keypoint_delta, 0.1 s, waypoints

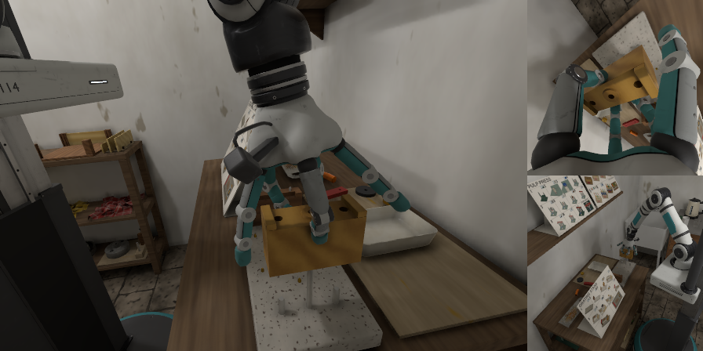R 48 172 254, 21 98 -2, -15 5 99, 42, tips 0 -31 147, 89 -29 145, 17 23 146, -16 23 146, -100 -32 140. Base. Camera 361, -2 40 92, 100 6 0

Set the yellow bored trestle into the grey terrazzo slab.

R500508500497501514502499485t500523488i500500500m505483494r495482494l499500500 B500500500
